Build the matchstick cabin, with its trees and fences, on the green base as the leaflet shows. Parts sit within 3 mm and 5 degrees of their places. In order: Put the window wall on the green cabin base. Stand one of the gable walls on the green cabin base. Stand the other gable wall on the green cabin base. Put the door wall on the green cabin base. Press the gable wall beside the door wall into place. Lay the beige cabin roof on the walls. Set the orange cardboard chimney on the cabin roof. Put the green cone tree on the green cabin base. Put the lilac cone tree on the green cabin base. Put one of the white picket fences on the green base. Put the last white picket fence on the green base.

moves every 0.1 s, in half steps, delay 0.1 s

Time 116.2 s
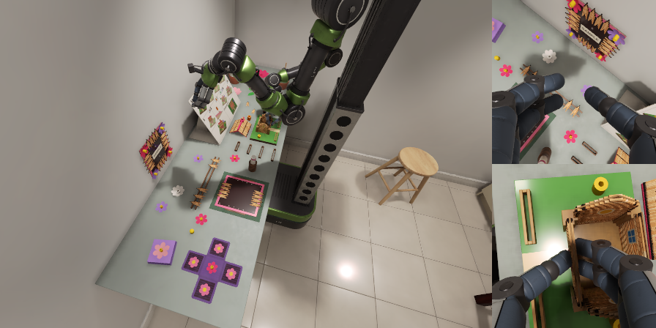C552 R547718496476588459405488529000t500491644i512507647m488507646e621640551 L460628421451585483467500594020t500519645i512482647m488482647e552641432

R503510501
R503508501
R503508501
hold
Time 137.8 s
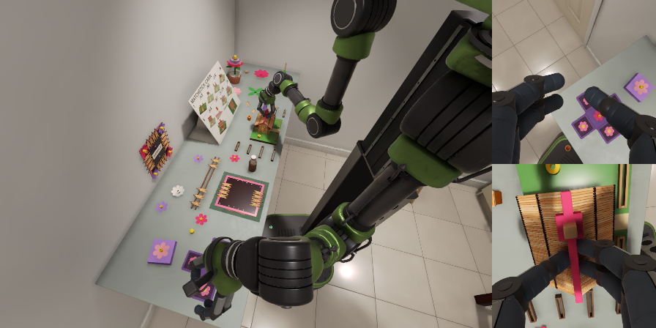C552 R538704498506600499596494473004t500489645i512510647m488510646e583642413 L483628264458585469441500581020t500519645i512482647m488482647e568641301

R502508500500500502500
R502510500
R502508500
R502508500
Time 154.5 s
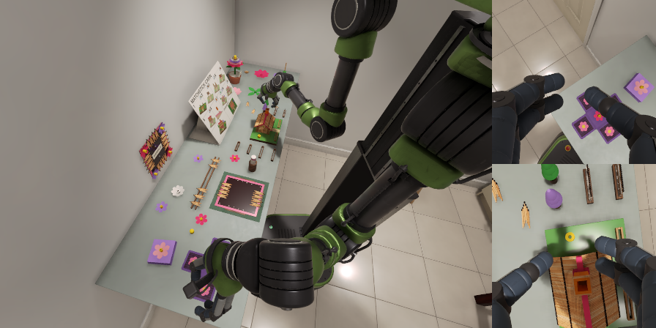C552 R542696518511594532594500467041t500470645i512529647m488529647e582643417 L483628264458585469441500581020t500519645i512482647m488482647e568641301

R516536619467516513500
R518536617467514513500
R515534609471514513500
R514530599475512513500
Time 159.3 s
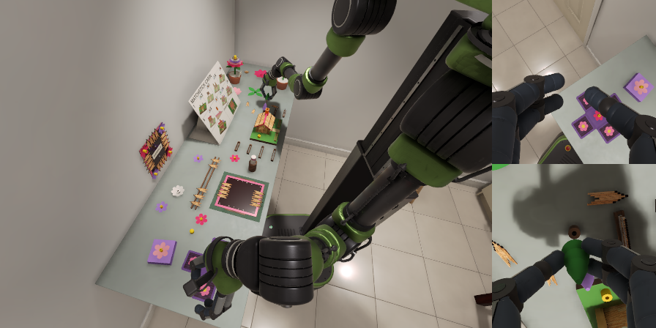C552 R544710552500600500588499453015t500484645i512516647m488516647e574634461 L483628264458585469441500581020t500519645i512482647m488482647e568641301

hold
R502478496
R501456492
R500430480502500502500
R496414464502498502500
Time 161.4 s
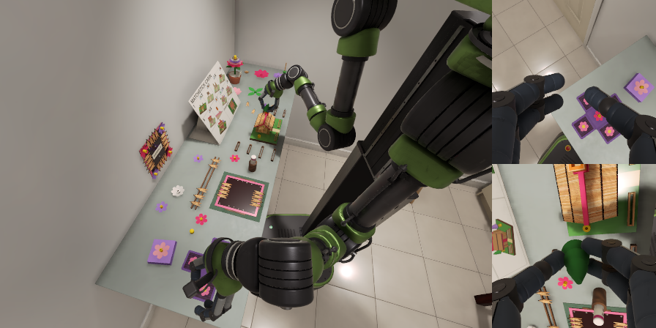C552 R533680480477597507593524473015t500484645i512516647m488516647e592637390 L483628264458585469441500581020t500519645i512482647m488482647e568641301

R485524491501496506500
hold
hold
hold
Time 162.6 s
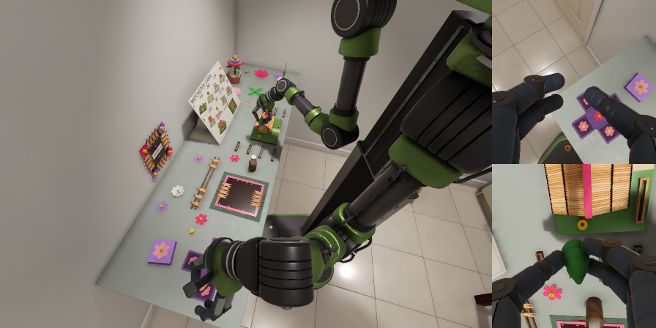C552 R529701478494600501597506475015t500484645i512516647m488516647e593640400 L483628264458585469441500581020t500519645i512482647m488482647e568641301

R502560500
R502534500
R504518500
R502508500
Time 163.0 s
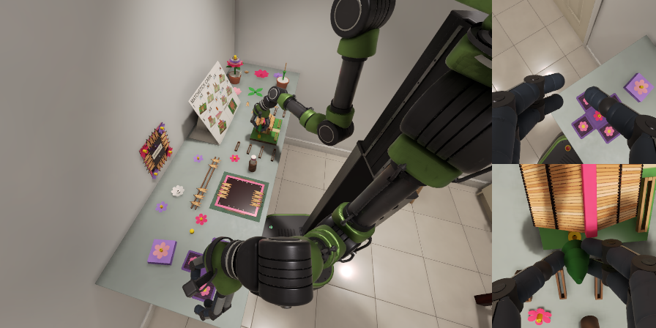C552 R529711478502600499597497475015t500484645i512516647m488516646e592640403 L483628264458585469441500581020t500519645i512482647m488482647e568641301

hold
hold
hold
hold
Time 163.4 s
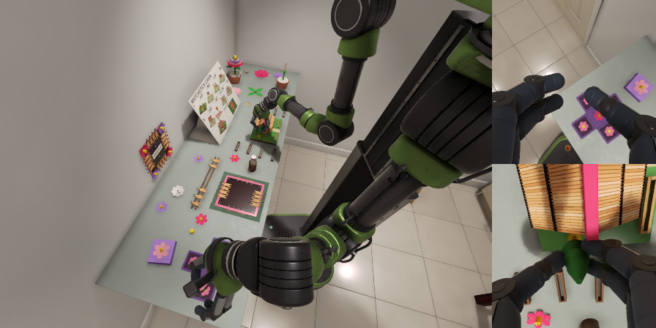C552 R529712478502600499597498475015t500484645i512516647m488516646e592640403 L483628264458585469441500581020t500519645i512482647m488482647e568641301

hold
R502500502
R502504502
R502506502500500498500
R502508502
R502508502
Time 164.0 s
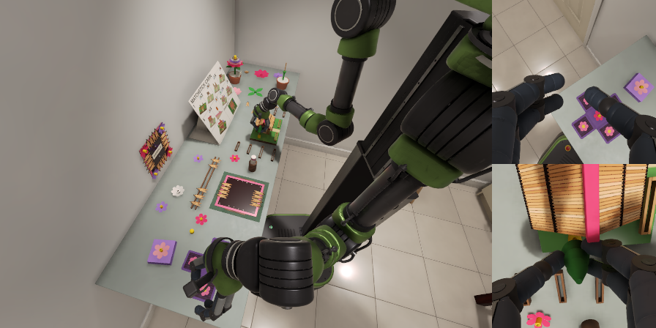C552 R529713478503600499597497475015t500484645i512516647m488516646e592641404 L483628264458585469441500581020t500519645i512482647m488482647e568641301

R502510500
R502510500
R502512500
R502512500
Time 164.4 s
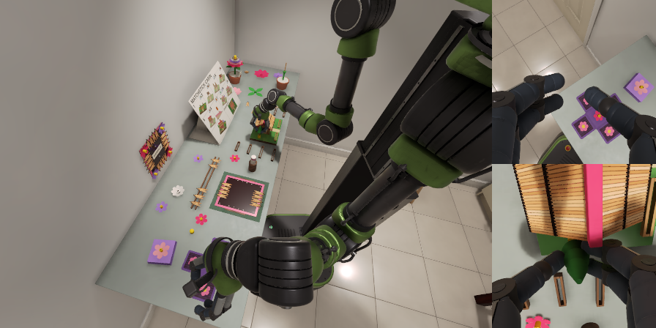C552 R529715478503600499597497475015t500484645i512516647m488516646e591641404 L483628264458585469441500581020t500519645i512482647m488482647e568641301

R502512500
R502512500
hold
R502506502
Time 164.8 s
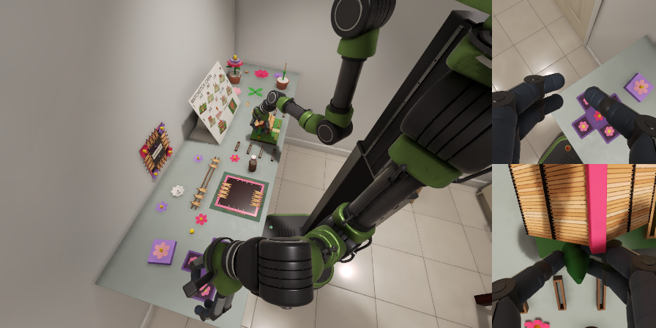C552 R529717478503600499597497475015t500484645i512516647m488516646e591641404 L483628264458585469441500581020t500519645i512482647m488482647e568641301

R502504502
hold
R502502500
hold
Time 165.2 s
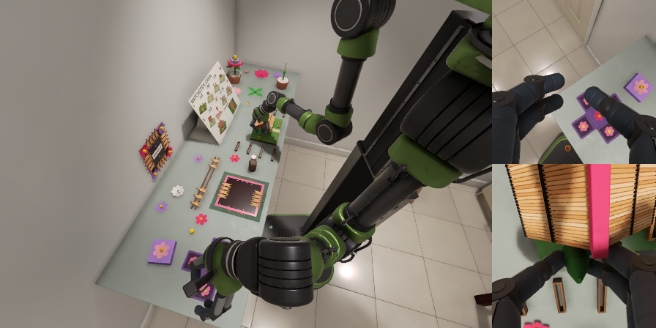C552 R529718478503600499597497475014t500484645i512516647m488516646e591641405 L483628264458585469441500581020t500519645i512482647m488482647e568641301

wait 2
R502502500
R502504500
R502504500502500502500
hold
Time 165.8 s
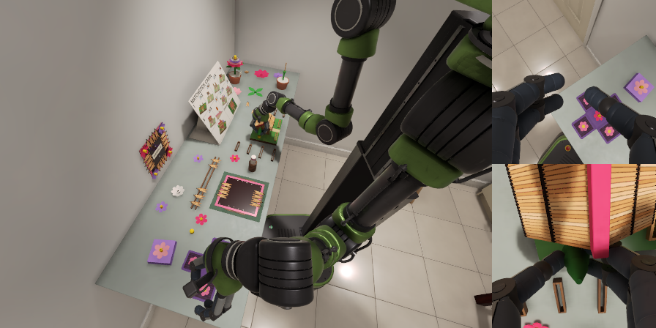C552 R529718478503600499597497475014t500484645i512515646m488515646e591641405 L483628264458585469441500581020t500519645i512482647m488482647e568641301

hold
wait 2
R502502500t500505498i500496499m500494498
Rt500502500i500498500m500498500
Rt500499500i500501500m500501500
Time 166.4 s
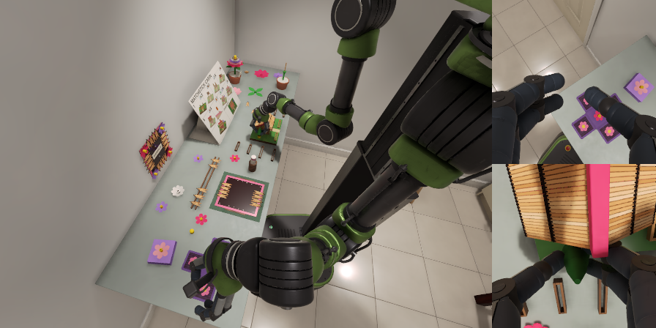C552 R529718478503600500597498475015t500484645i512516647m488516646e591641404 L483628264458585469441500581020t500519645i512482647m488482647e568641301

Rt500498500i500502500m500502500
Rt500497500i500504500m500503500
Rt500496500i500505500m500504500
Rt500490500i500511500m500511500
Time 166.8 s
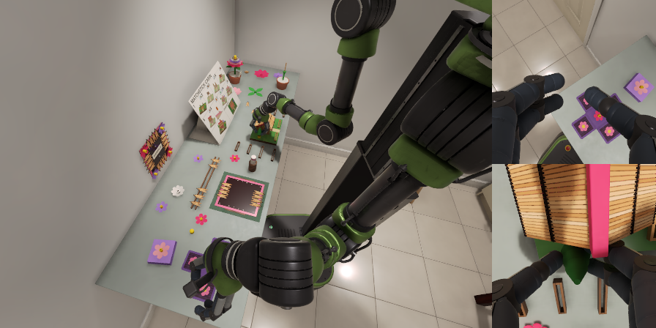C552 R529718478503600500597497475022t500480645i512519647m488519646e591641404 L483628264458585469441500581020t500519645i512482647m488482647e568641301

Rt500491500i500509500
Rt500494500i500505500m500506500
hold
hold
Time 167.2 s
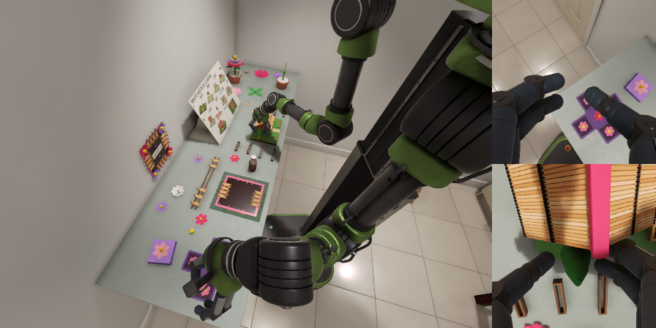C552 R529718478503600500597497475038t500472645i512527647m488527646e591641404 L483628264458585469441500581020t500519645i512482647m488482647e568641301

hold
hold
R502480502
R502458502t500498500i500502500m500502500
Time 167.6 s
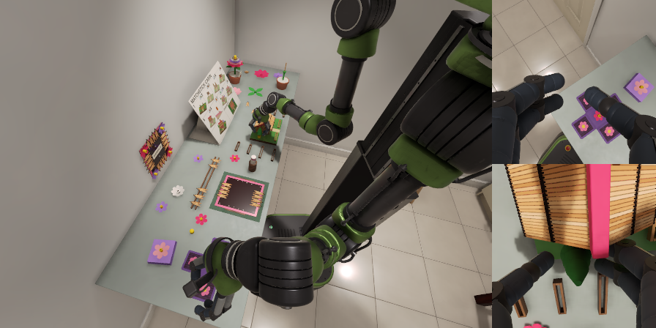C552 R529717478503600500597497475039t500472645i512527647m488527646e591641404 L483628264458585469441500581020t500519645i512482647m488482647e568641301

R500428504
R497410510
R486406538
R475418569500498500500
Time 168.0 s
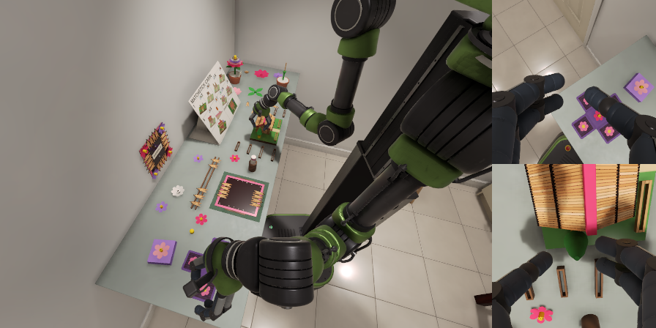C552 R529704480502600500597498475042t500470645i512529647m488529647e591641404 L484628264458585469441500581020t500519645i512482647m488482647e568641301

R466442600
R465462616500496500500
R472480625498496500500
R481488631500494502500
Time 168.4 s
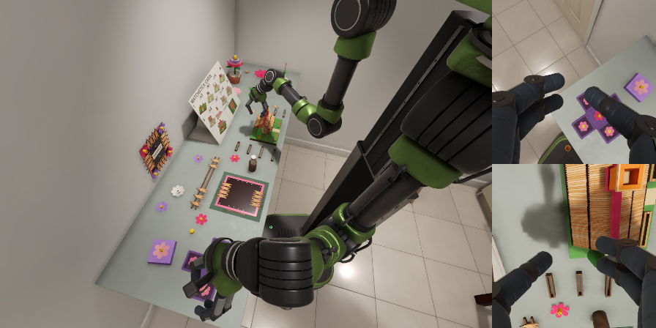C552 R523696498502600500597498477042t500470645i512529647m488529647e581643419 L483628264458585469441500581020t500519645i512482647m488482647e568641301

R495494631500494502500
R507496630500494502500
R525498626500494502500
R542498620500494502500
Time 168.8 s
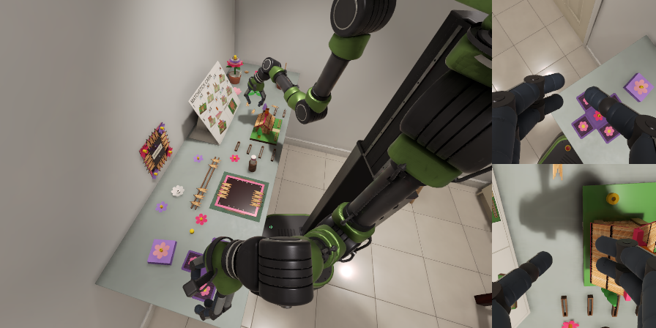C552 R523696520501600499598498480042t500470645i512529647m488529647e573641438 L483628264458585469441500581020t500519645i512482647m488482647e568641301

R565504608502494502500
R582510592502492502500
R585530564
R576548539500494502500
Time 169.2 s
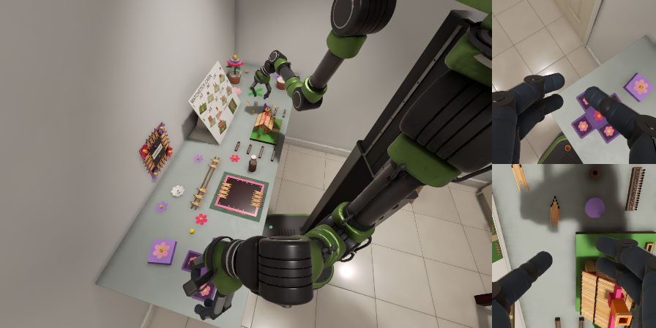C552 R534698537500600500599500484042t500470645i512529647m488529647e573638451 L483628264458585469441500581020t500519645i512482647m488482647e568641301

R552556515
R529550505
R512532501
hold
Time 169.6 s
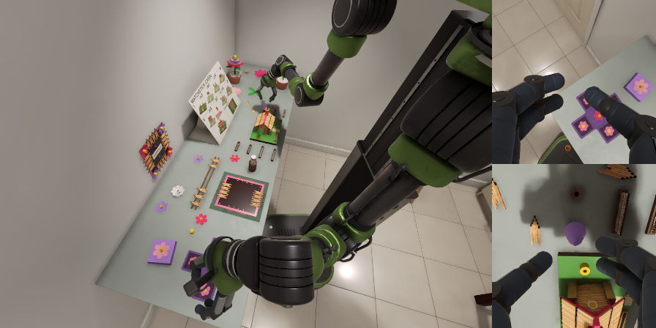C552 R541706539500600499599500486042t500470645i512529647m488529647e574637453 L483628264458585469441500581020t500519645i512482647m488482647e568641301

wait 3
R502498498
hold
R500498496
hold
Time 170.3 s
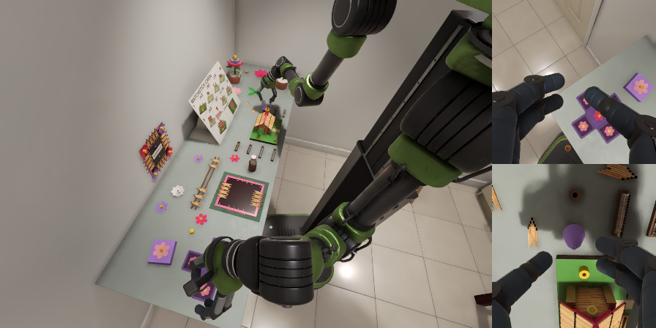C552 R541707539500600500599500486042t500470645i512529647m488529647e574637453 L484628264458585469441500581020t500519645i512482647m488482647e568641301

hold
hold
R504516500
R504534500
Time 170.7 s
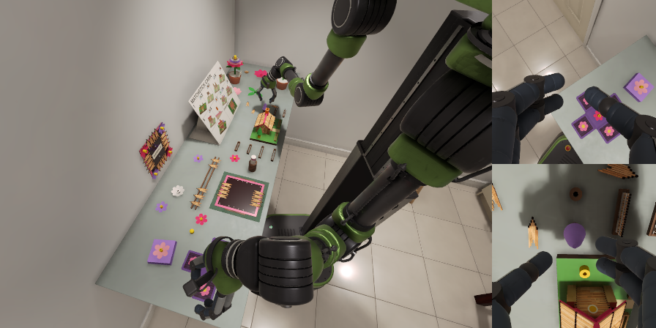C552 R541707539500600500599500486042t500470645i512529647m488529647e574637453 L483628264458585469441500581020t500519645i512482647m488482647e568641301

R504558500
R502568498
R502560498
R502542498
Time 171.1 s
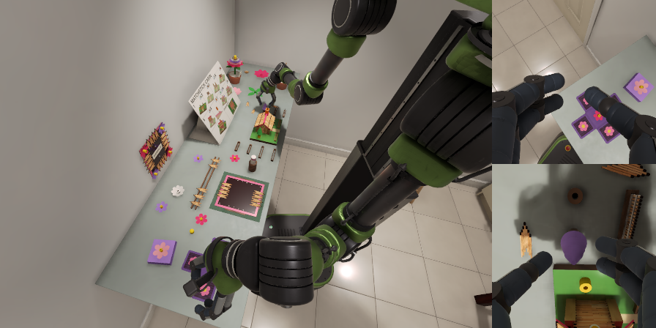C552 R541718539500600499599500486042t500470645i512529647m488529647e574636456 L483628264458585469441500581020t500519645i512482647m488482647e568641301

R502522498
R502510500502500500500
hold
hold
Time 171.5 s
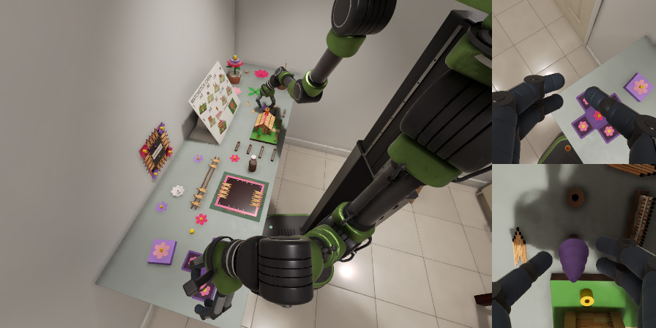C552 R541721539500600500599500486042t500470645i512529647m488529647e574636457 L483628264458585469441500581020t500519645i512482647m488482647e568641301

hold
Rt500504500i500496500m500496500
R502500498t500505500i500495500m500495500
Rt500505500i500495500m500495500
Rt500505500i500495500m500495500
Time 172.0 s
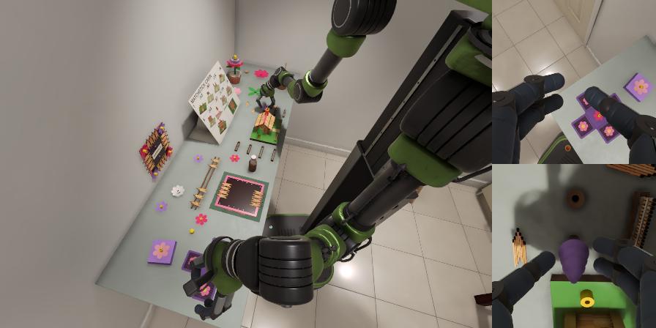C552 R541721539500600500599500486034t500474645i512525647m488525647e573636457 L483628264458585469441500581020t500519645i512482647m488482647e568641301

Rt500505500i500495500m500495500
Rt500505500i500495500m500495500
Rt500505500i500495500m500495500
Rt500505500i500495500m500495500
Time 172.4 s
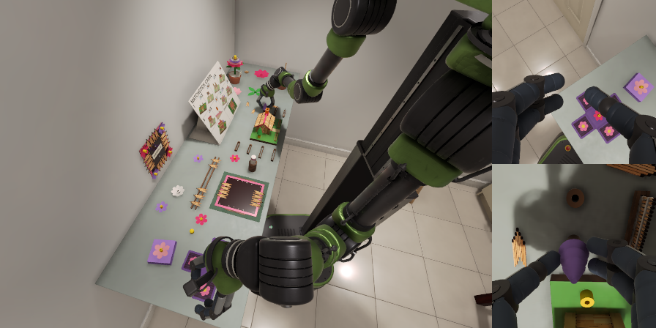C552 R541721539500600500599500486022t500480645i512519647m488519647e574636457 L483628264458585469441500581020t500519645i512482647m488482647e568641301

Rt500505500i500495500m500495500
Rt500500499i500499500m500495500
Rt500502499i500498499m500499499
Rt500506498i500496498m500497498
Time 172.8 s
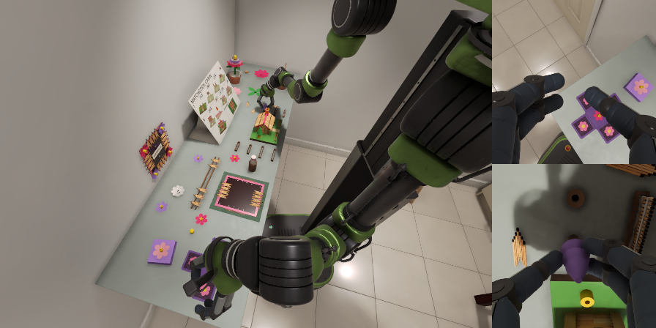C552 R541721539500600500599500486018t500481645i512517647m488516647e574636457 L483628264458585469441500581020t500519645i512482647m488482647e568641301

Rt500510497i500493498m500496498
Rm500494498
R502496500
R502492498i500493498
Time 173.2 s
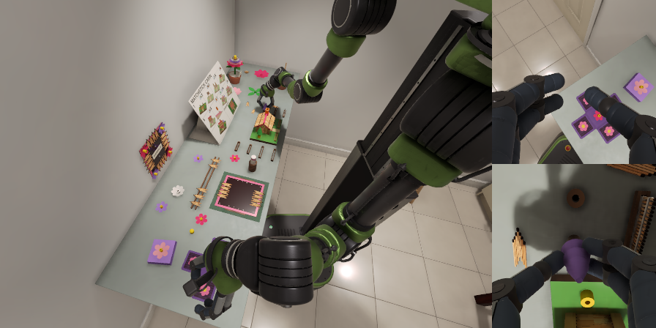C552 R541721539500600500599500486016t500484645i512516647m488517646e573636457 L483628264458585469441500581020t500519645i512482647m488482647e568641301

R502486498t500507498
R502480498
R502472498
R502460498
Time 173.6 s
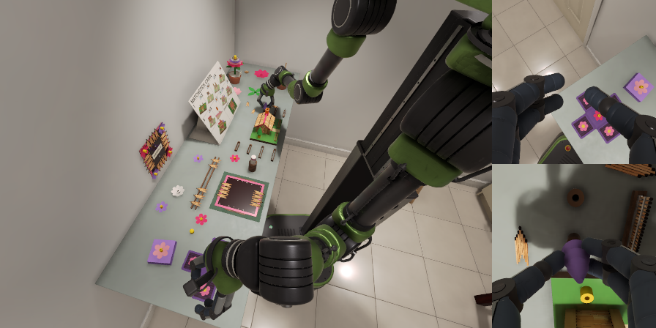C552 R541719539500600500599500486015t500484645i512516647m488516646e574636456 L483628264458585469441500581020t500519645i512482647m488482647e568641301

R502452498
R502456500
R502468500
R502480500
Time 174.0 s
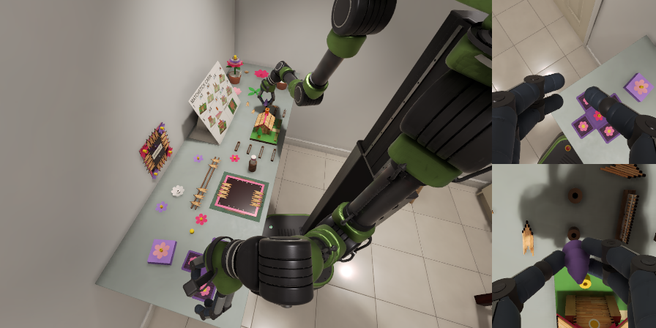C552 R541712539500600500599500486014t500485645i512516647m488516646e574637454 L483628264458585469441500581020t500519645i512482647m488482647e568641301

R502486500
hold
hold
hold
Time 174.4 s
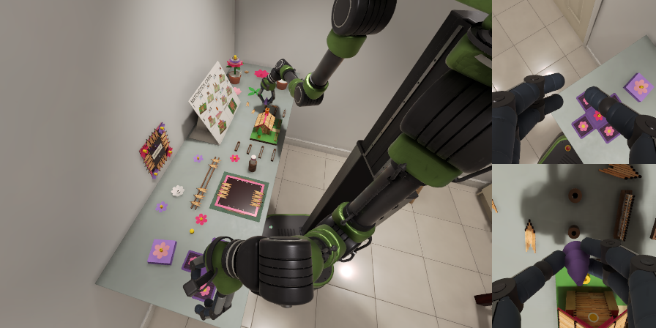C552 R541710539500600500599500486014t500485645i512515647m488517646e574637453 L483628264458585469441500581020t500519645i512482647m488482647e568641301

R501484490500498500500
R500470478
R500450464500496498500t500506498i500495498m500493498
R501436452500496498500
